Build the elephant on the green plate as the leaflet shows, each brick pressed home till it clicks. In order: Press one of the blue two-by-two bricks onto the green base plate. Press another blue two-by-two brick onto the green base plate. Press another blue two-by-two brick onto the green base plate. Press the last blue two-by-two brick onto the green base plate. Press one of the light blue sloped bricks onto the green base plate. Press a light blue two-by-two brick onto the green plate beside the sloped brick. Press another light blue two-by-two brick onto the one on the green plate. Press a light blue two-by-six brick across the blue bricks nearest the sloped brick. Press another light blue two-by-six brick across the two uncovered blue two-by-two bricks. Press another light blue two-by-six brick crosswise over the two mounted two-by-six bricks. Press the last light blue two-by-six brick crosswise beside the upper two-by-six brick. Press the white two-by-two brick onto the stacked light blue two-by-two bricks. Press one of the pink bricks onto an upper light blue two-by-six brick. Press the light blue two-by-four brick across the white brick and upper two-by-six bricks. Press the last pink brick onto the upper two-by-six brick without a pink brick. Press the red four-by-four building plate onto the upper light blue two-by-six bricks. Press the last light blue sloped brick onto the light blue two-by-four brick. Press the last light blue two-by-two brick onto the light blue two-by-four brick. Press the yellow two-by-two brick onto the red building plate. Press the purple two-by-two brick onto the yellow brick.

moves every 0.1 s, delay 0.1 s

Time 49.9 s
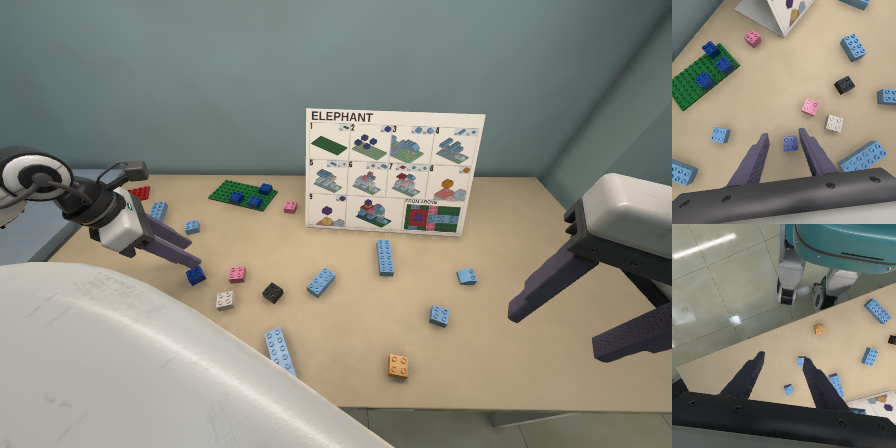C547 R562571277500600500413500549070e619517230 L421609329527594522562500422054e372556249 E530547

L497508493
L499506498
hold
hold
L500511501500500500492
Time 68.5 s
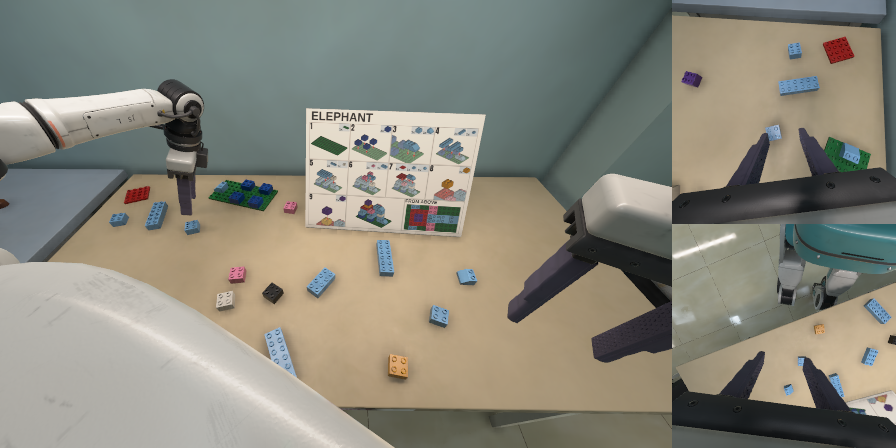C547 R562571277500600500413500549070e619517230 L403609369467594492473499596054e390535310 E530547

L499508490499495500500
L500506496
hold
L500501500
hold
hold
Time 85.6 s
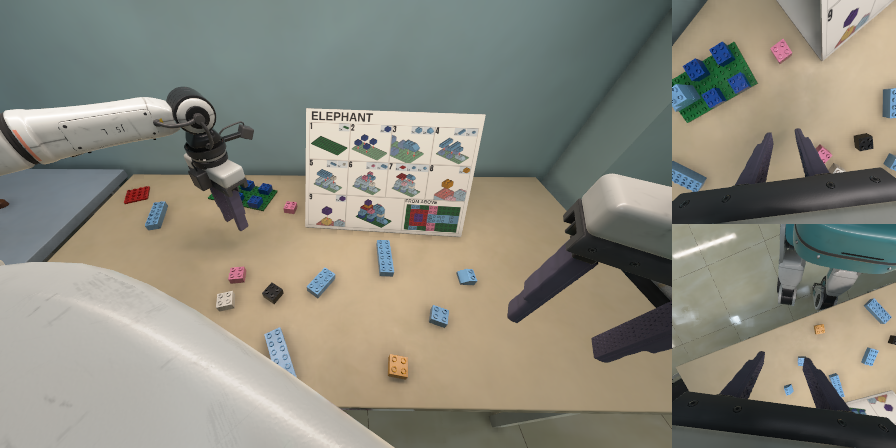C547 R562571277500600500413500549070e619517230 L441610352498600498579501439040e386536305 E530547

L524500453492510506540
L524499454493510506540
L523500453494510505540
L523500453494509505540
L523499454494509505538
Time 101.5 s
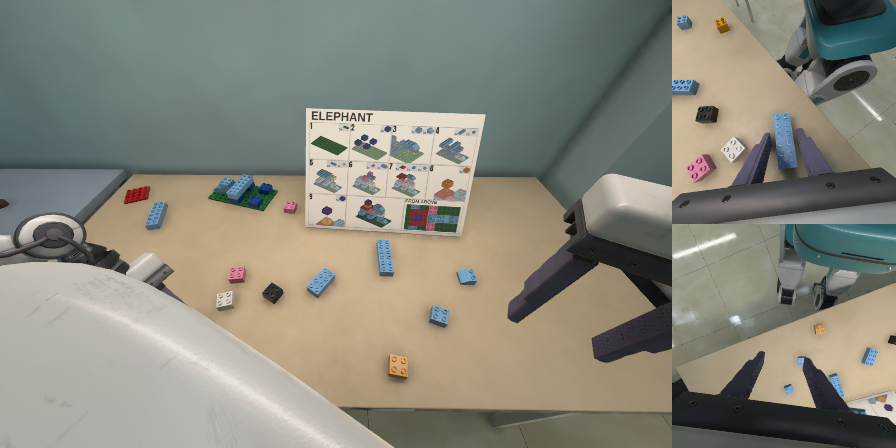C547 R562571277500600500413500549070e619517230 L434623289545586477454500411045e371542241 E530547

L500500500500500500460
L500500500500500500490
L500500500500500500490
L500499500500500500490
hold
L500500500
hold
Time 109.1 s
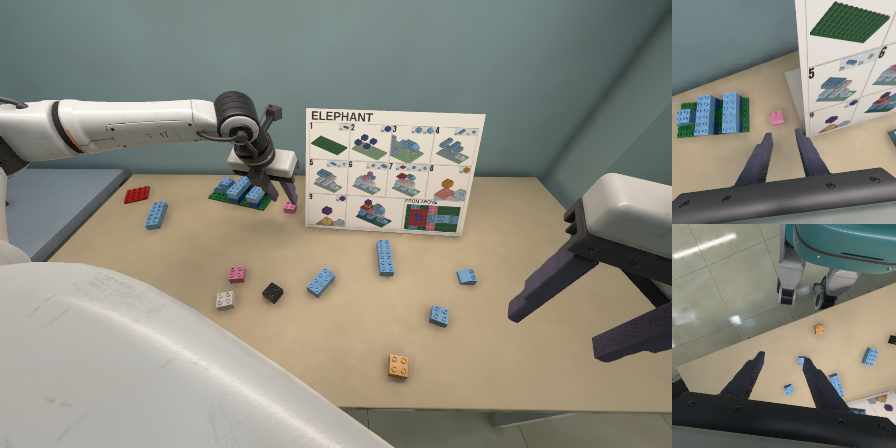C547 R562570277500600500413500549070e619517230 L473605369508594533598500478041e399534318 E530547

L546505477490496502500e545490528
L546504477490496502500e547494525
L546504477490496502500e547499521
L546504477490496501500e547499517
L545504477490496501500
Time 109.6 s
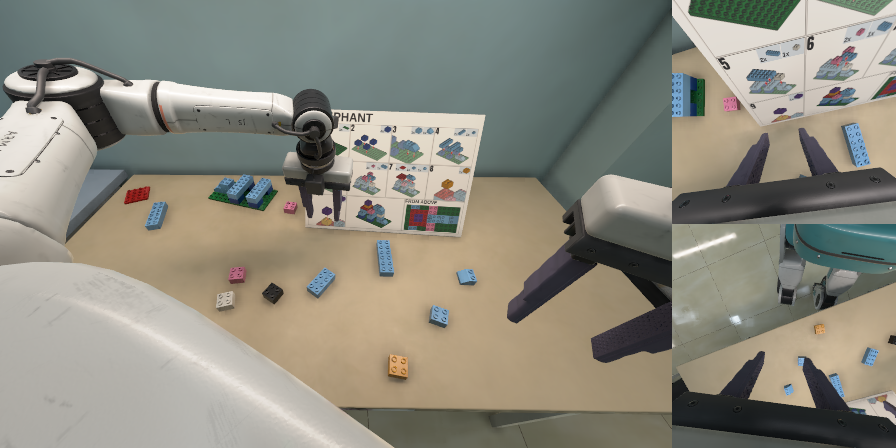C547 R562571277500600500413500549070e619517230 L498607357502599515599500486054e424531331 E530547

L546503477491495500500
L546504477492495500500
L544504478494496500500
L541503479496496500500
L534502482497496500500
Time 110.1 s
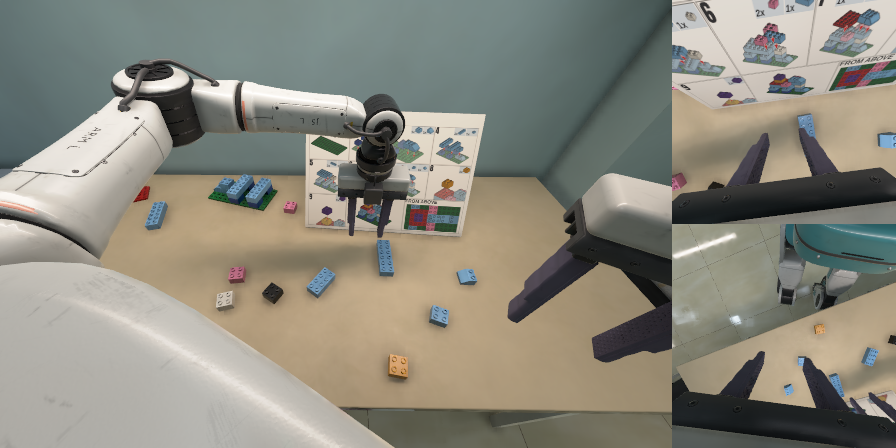C547 R562571277500600500413500549070e619517230 L522609345500600501600500495054e448533334 E530547

L526503486498497499500
L516506492
L508509496
hold
hold
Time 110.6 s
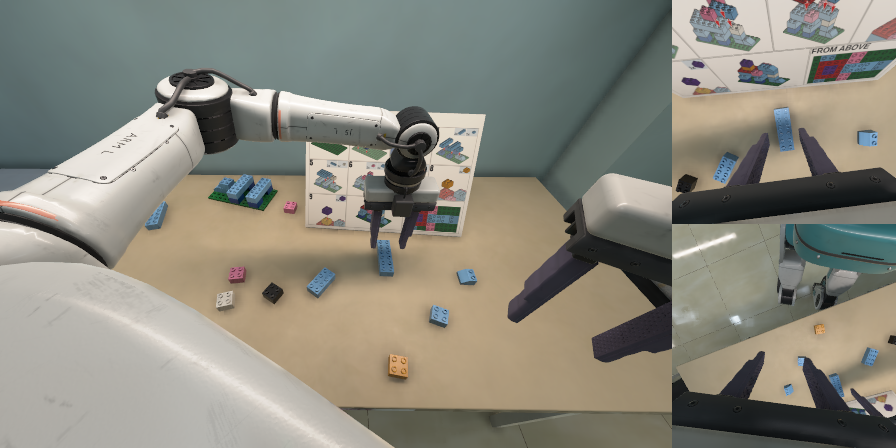C547 R562571277500600500413500549070e619517230 L530612340500600500600500498054e456535334 E530547

hold
L499511500500500500492
L499522500
L499524500
L500520500
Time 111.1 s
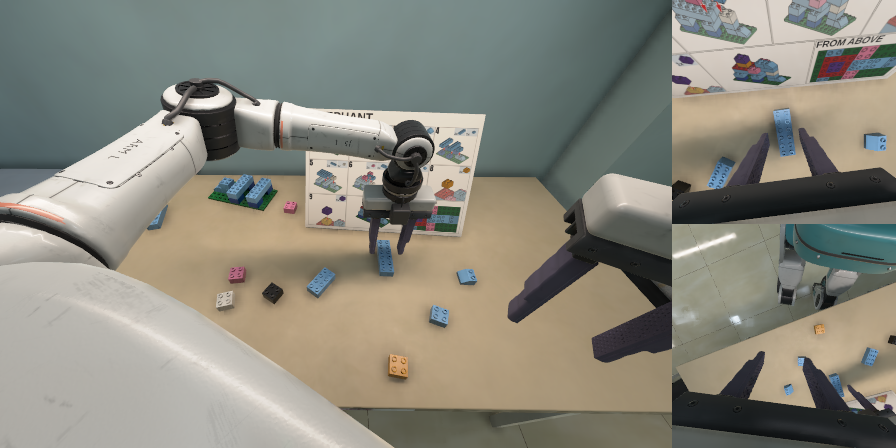C547 R562571277500600500413500549070e619517230 L530618340500600499600500498054e456537334 E530547

L500514500
L500508499
L500503500
L500501500500500500460e500496500
L500500500500500500460
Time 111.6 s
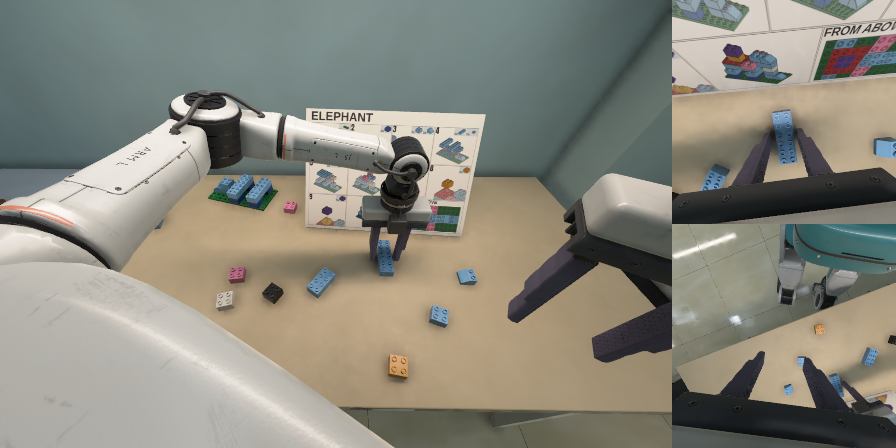C547 R562571277500600500413500549070e619517230 L530624340500600499600500498031e457540334 E530547

L500500500500500500469
hold
L500500500
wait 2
L500493500
L499486500
L495484502500498500500
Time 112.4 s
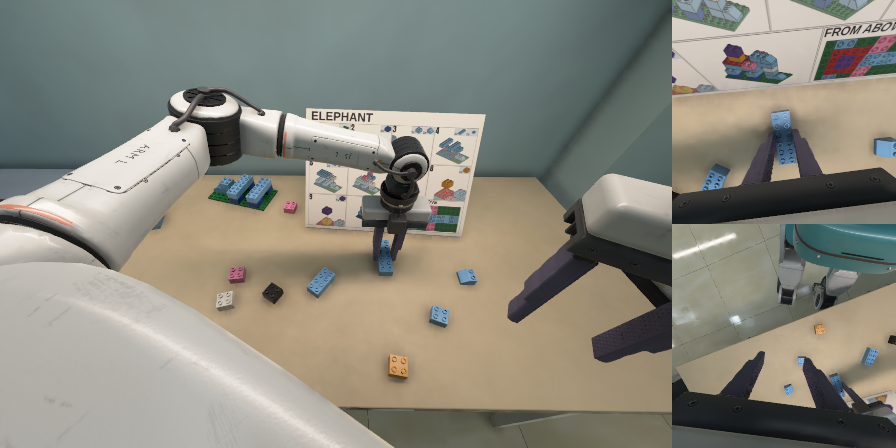C547 R562571277500600500413500549070e619517230 L530623340500600499600500498030e457539334 E530547

L489485504500496500500
L478487508500493500500
L468488511500490501500
L460488515499486501500
L456487516499484500500
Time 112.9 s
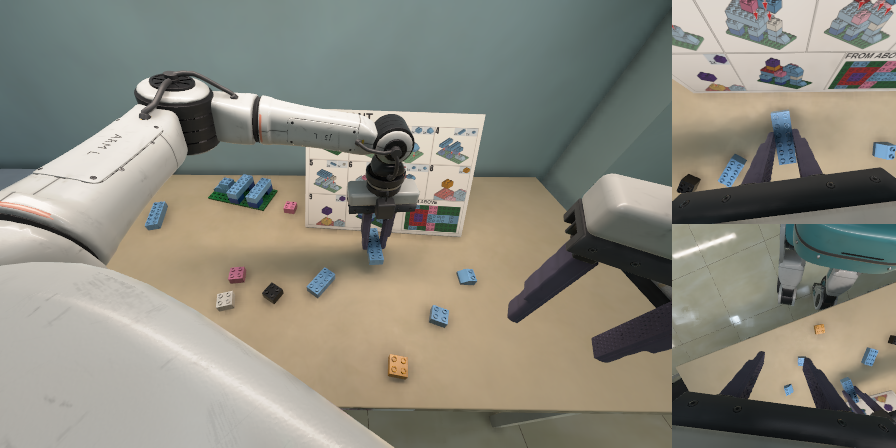C547 R562571277500600500413500549070e619517230 L521615343500600500600500508030e447535334 E530547

L454487517499483500500
L453488517500482501500
L454489518500482501500
L454489519500482500500
L454489520499481500500
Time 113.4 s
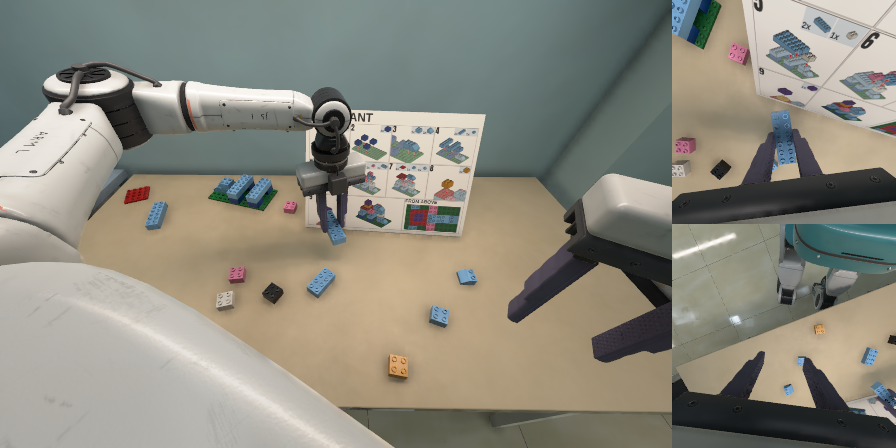C547 R562571277500600500413500549070e619517230 L493607354501600499590500543030e420532329 E530547

L454491520499481501500e470495487
L455494523500481501500
L457496526501482501500
L459499529500482501500
L461501532500482501500
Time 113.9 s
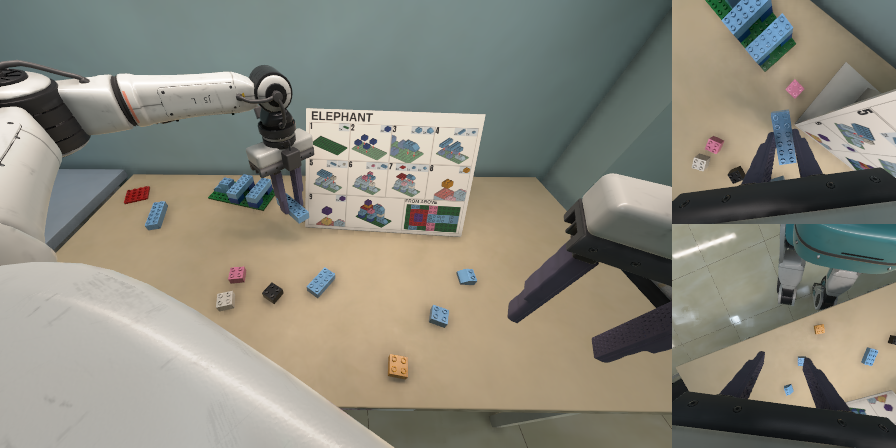C547 R562571277500600500413500549070e619517230 L471604364501600499572500569030e408532324 E530547

L462502534501482501500
L462501535501483501500
L462500534501484501500
L462499532501486501500
L464499529501488500500
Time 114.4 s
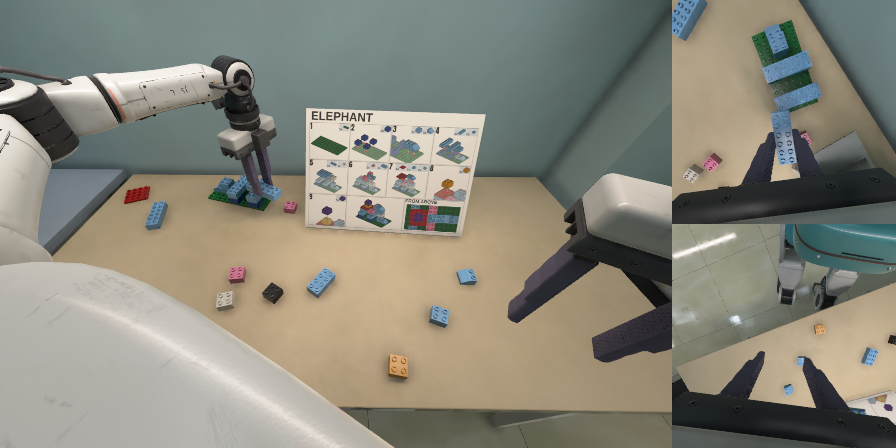C547 R562571277500600500413500549070e619517230 L448604384500600499543501590030e406533323 E530547

L468499525501489500500
L474500519501492501500e505497502
L481502513500494501500
L490507507
L497511502
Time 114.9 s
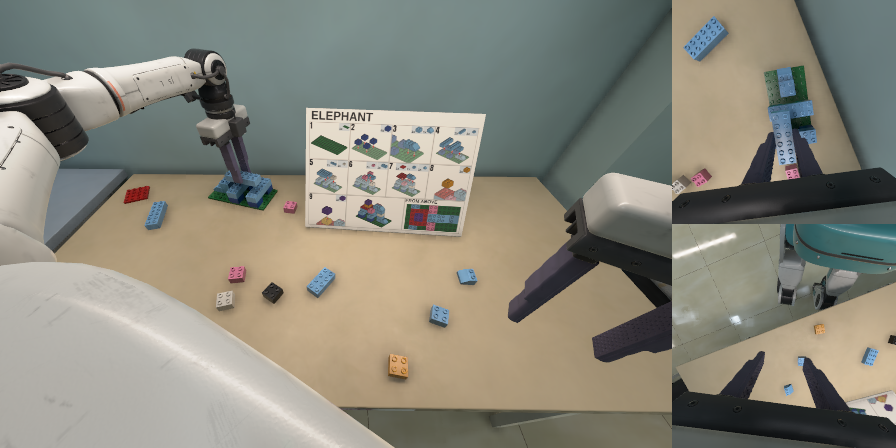C547 R562570277500600500413500549070e619517230 L433604395501600499528501596030e409533324 E530547

L500508501
L500503500
hold
hold
L500503500501500500500
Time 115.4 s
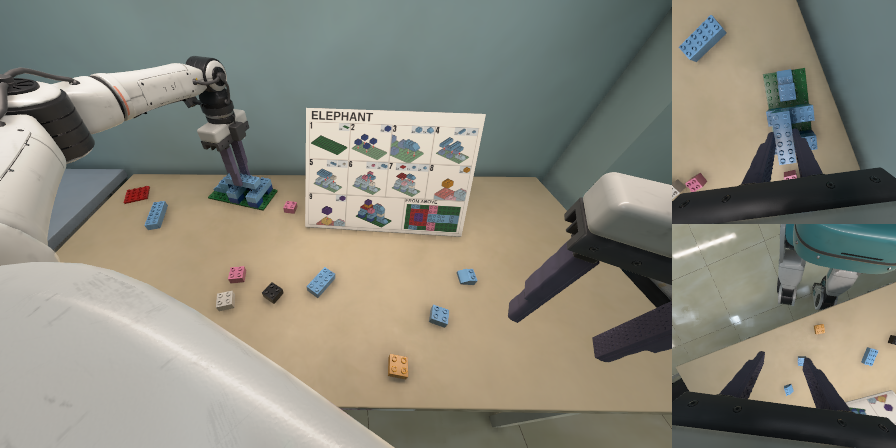C547 R562570277500600500413500549070e619517230 L433607395500600499528501596030e409534324 E530547

L501507501
L500508501
L500507500
L501505500
L501503500
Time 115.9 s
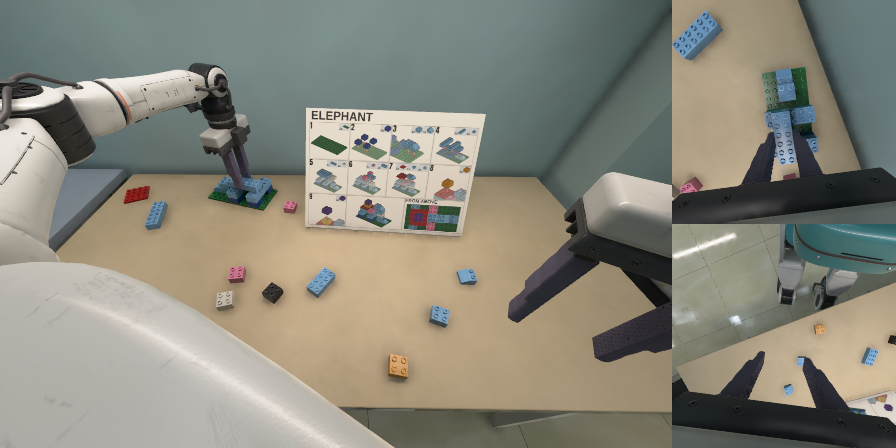C547 R562570277500600500413500549070e619517230 L433610395500600500528500596030e408535324 E530547

L501502499
L500502499
hold
L500502500
L500506500
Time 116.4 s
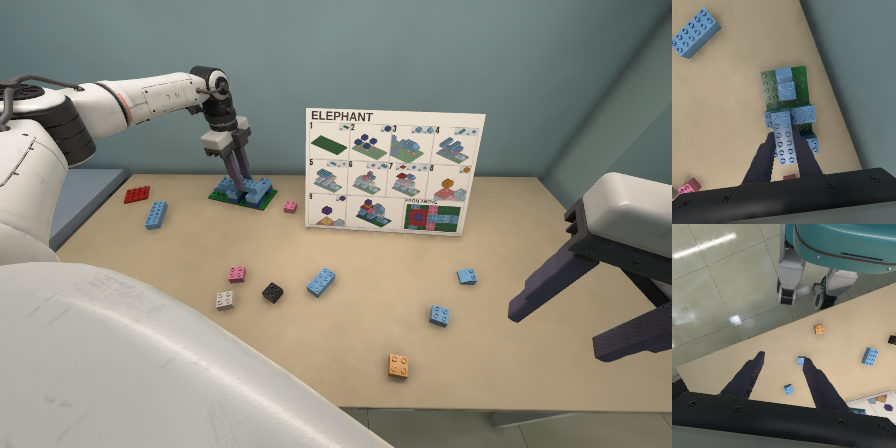C547 R562570277500600500413500549070e619517230 L433611395500600500528500596030e408535324 E530547

L500510500
L500515500
L500518500
L500517500
hold
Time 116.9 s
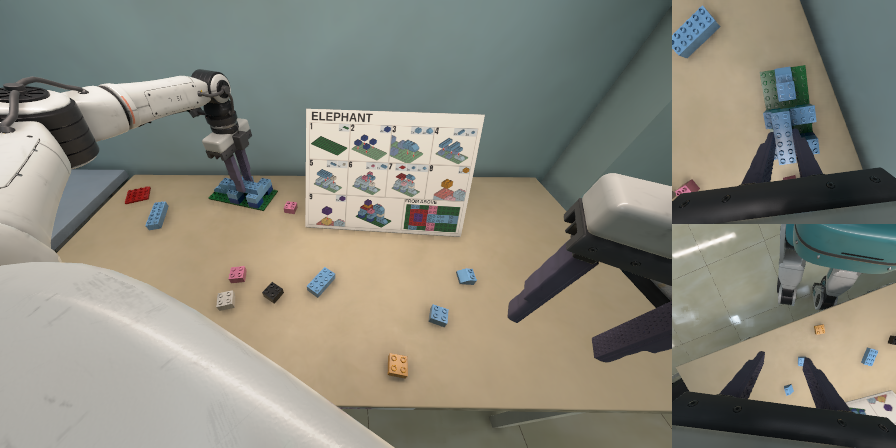C547 R562571278500600501413499549070e619517231 L433613396500600501528499596030e409536325 E530547

hold
L500508500
L500501500500500500511
L500500500
hold
hold
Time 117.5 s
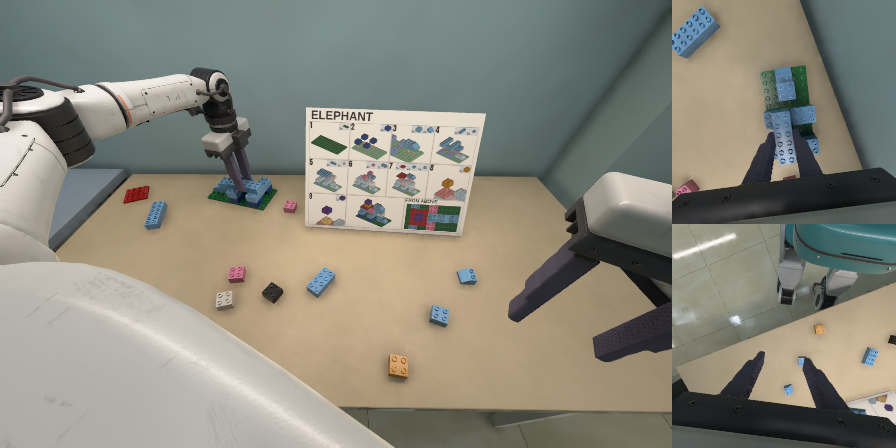C547 R562570277500600500413500549070e619517230 L433612395500600501528499596041e408536324 E530547

hold
hold
L500492500
L499486500
L493485498500498500500
L485489496500496500500
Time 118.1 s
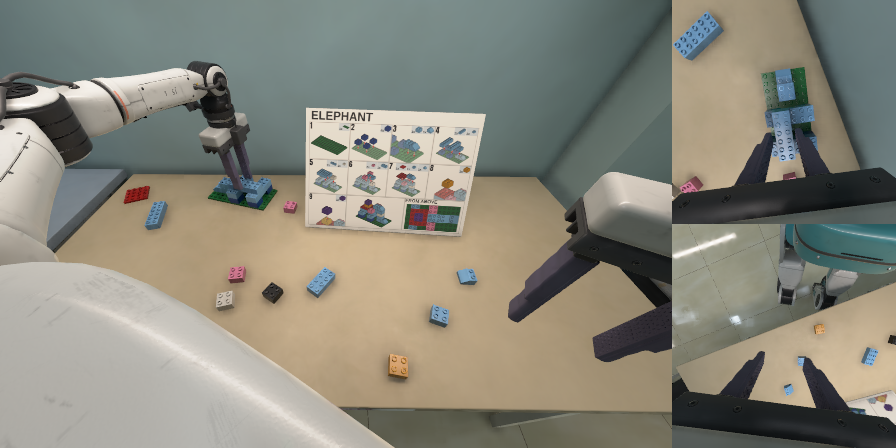C547 R562570277500600500413500549070e619517230 L432608395500600501527499596041e407534323 E530547

L472491493500494501500
L462493491500491502540
L454495489500489503540
L451497487500487504540
L450501485500486505540
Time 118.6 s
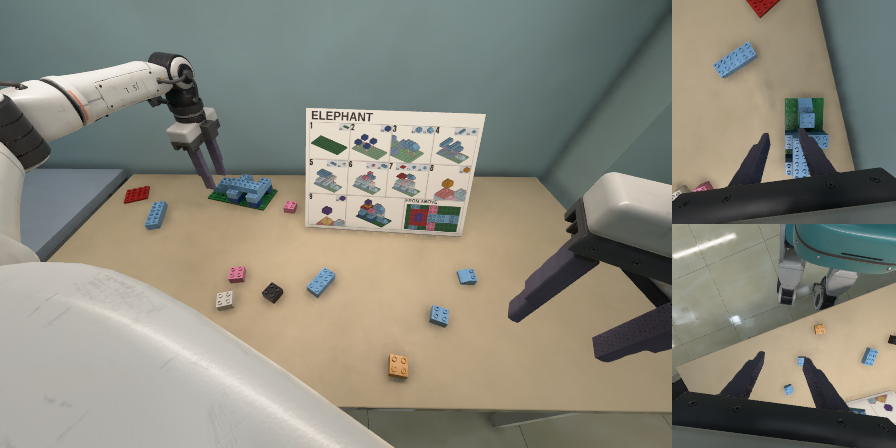C547 R562570277500600500413500549070e619517230 L414604390497600501512499599062e399534318 E530547

L450506483499487505540
L450508483499487506526
L451509483499487506500
L453508484499488505500
L455507486499490504500
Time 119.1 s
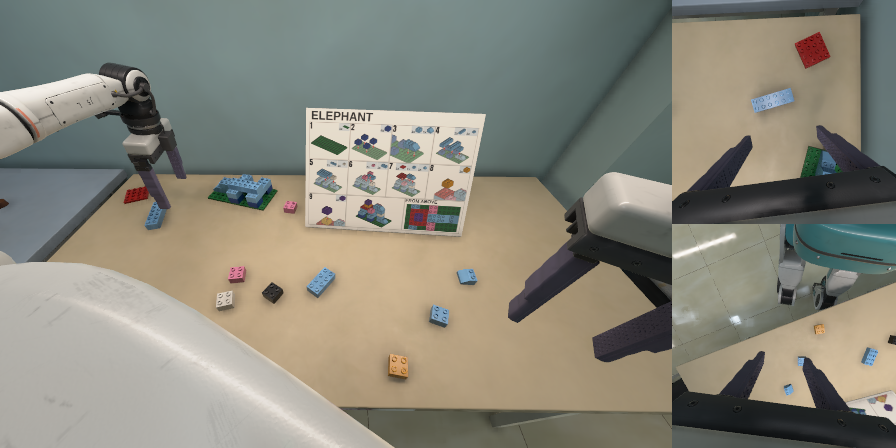C547 R562570277500600500413500549070e619517230 L387608381487599498487500599118e389536308 E530547

L462505488500492503500
L470505491500494502500
L482507495
L492509498500499501500
L498506499500499501500
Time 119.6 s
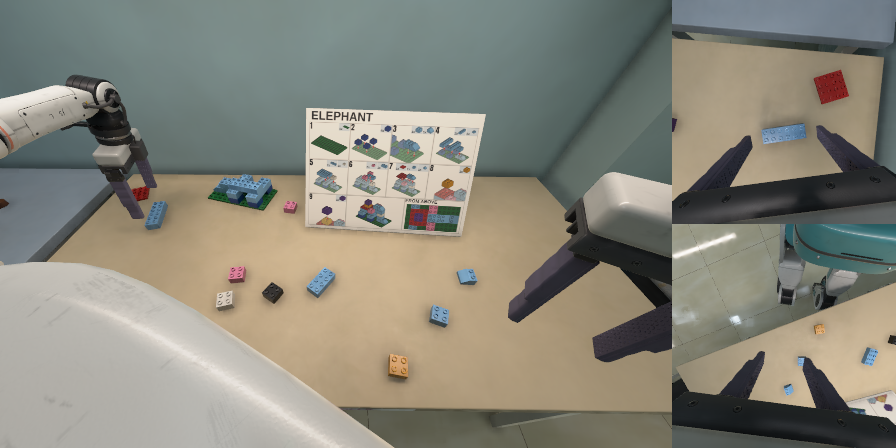C547 R562570277500600500413500549070e619517230 L371612376484599496475500597118e385537304 E530547

hold
hold
hold
L500511499500500500492
L500522498
L499524498
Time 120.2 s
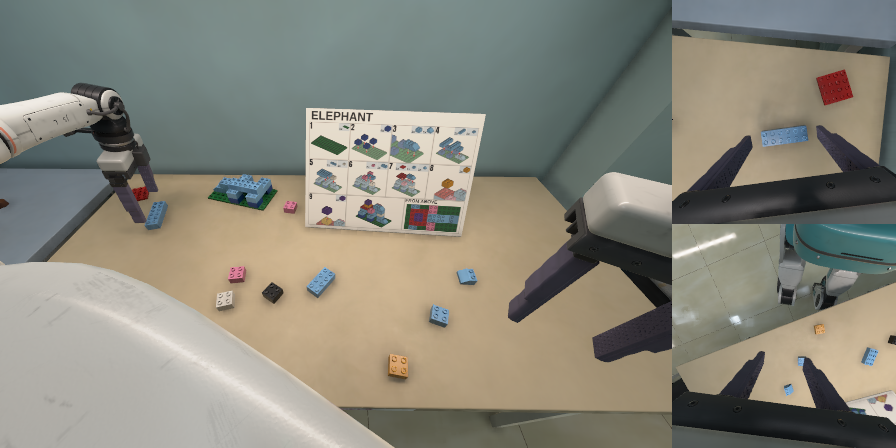C547 R562570277500600500413500549070e619517230 L371617375483598495475500597118e385538304 E530547

L500519499
L500513500
L500508500
L500504500
L500501500500500500460
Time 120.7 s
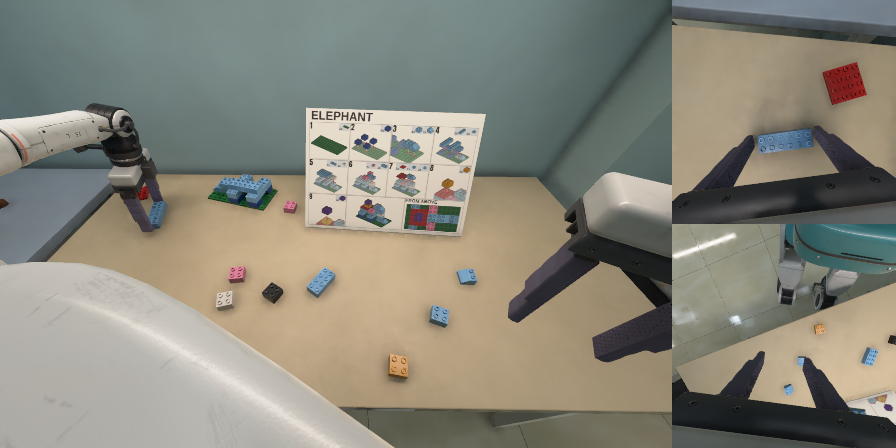C547 R562570277500600500413500549070e619517230 L370623375483598495475500597110e386538305 E530547

L500500500500500500460
L500500500500500500490
L500500500500500500490
L500500500500500500490
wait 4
L500493500
L501486500500501500500
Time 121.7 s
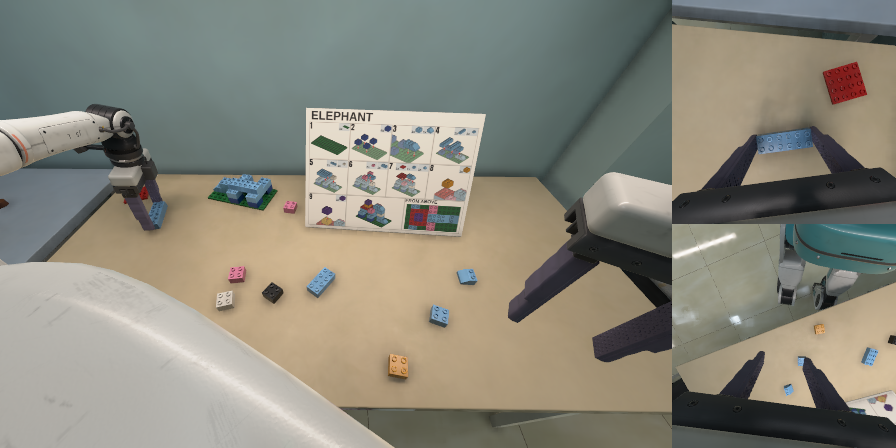C547 R562570277500600500413500549070e619517230 L370623375483598495475500597094e386539305 E530547

L504484502500503500500
L510485505500507500500
L518487509500514500500
L525488512500521500500
L529488514500526500500
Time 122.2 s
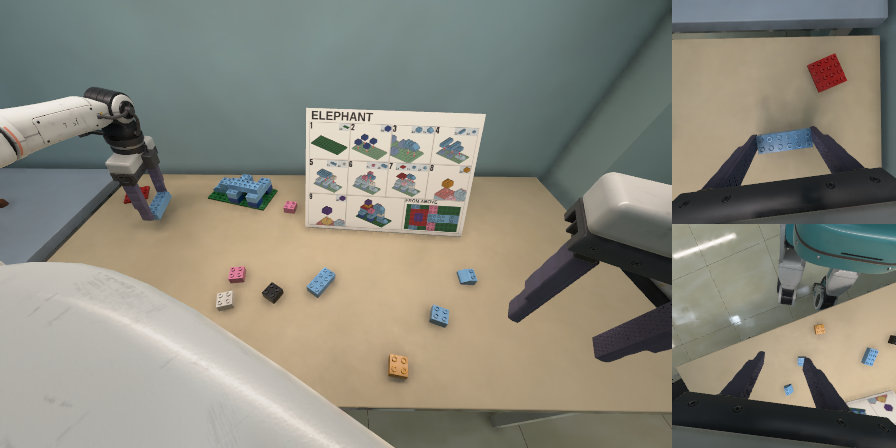C547 R562570277500600500413500549070e619517230 L378615379483598499495500600094e386537305 E530547

L531488514500528500500e503495505
L531487514500529500500e504495505
L531488513500530499500e504497505
Re500501499 L530488511500530499500e503497504
L529488510500530500500
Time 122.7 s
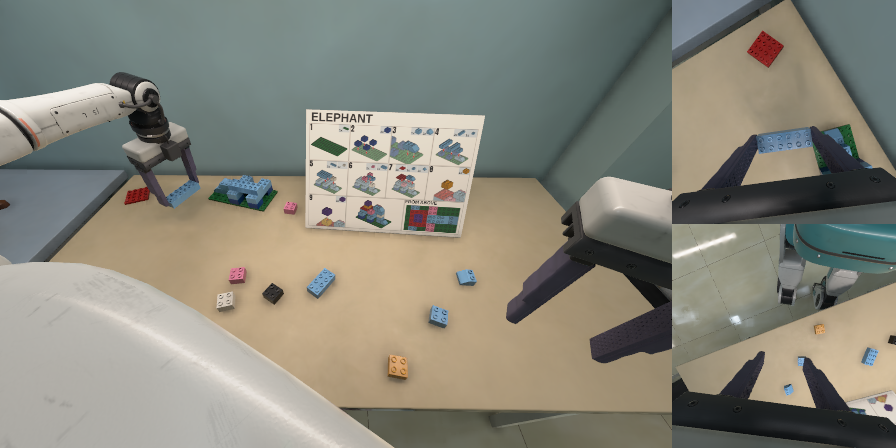C547 R562571277500600500413500549070e619517230 L394608386485599508549500587094e387536307 E530547

L529488510500530500500
L529490509500530500500
L530493510500530499500
L531494512500530499500
L530496513500529500500
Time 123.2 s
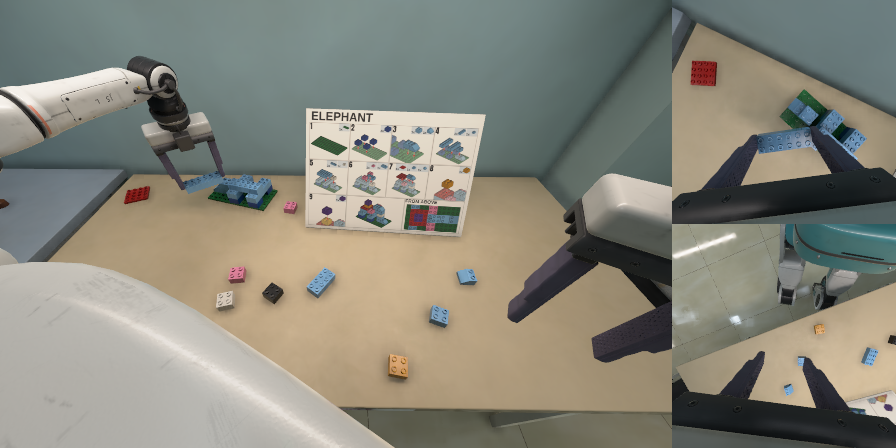C547 R562571277500600500413500549070e619517230 L411603392492599515589500546094e391534311 E530547

L531497514500529500500
L532497515500530500500
L532497516501530500500
L530498516501527500500
L528499514500524499500e520495515
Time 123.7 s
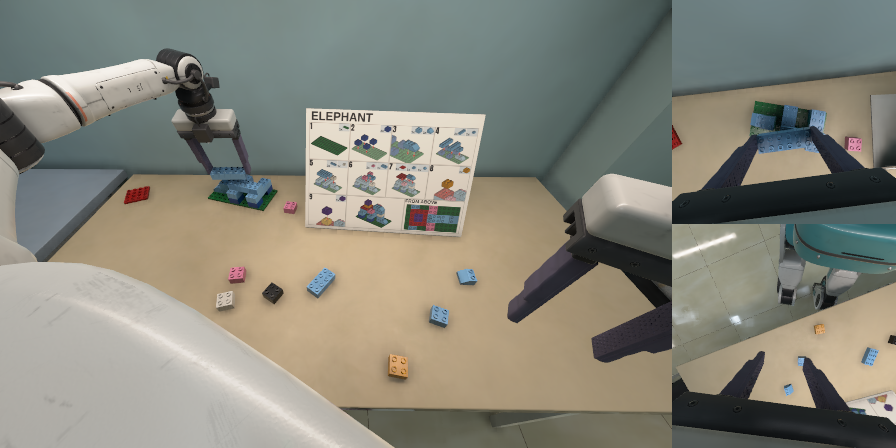C547 R562571277500600500413500549070e619517230 L426602399500598517600500498094e397534317 E530547

L523501512500519500500
L517503509501513500500
L509508505501507500500
L502510501
L500507500
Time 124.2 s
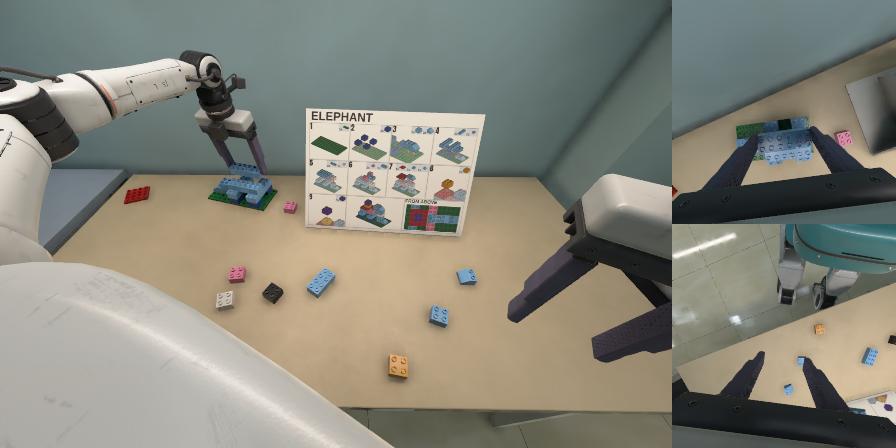C547 R562571277500600500413500549070e619517230 L435604404505598517596500472094e405533322 E530547

L500503500
L500500500499500500500
hold
hold
L501505501
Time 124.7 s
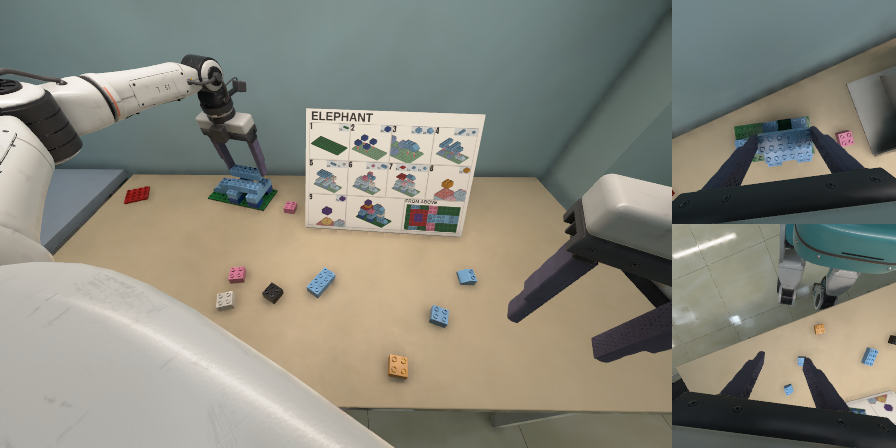C547 R562571277500600500413500549070e619517230 L435605404505599516596500472094e406534323 E530547

L502509502
L502510502
L501509501
L500507500
L499505499
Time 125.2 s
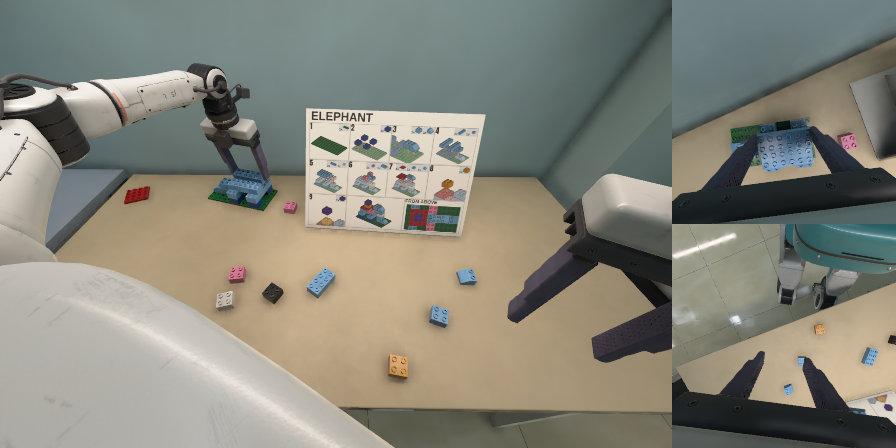C547 R562571277500600500413500549070e619517230 L436610405505599516596500472094e407535323 E530547

L499504499
L499503500
L500502500
L500502500
L500503500
L500504500
L500509500
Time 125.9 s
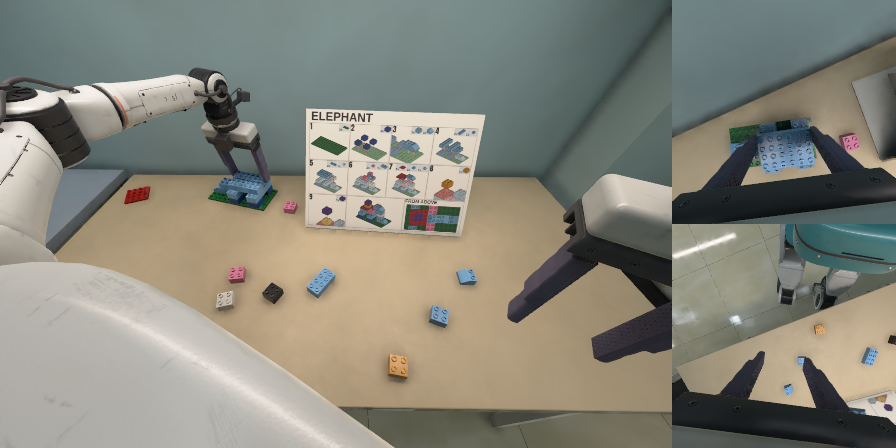C547 R562571277500600500413500549070e619517230 L436611405505599516596500472094e407536324 E530547

L500514500
L500518500
L500522500
hold
L499521499
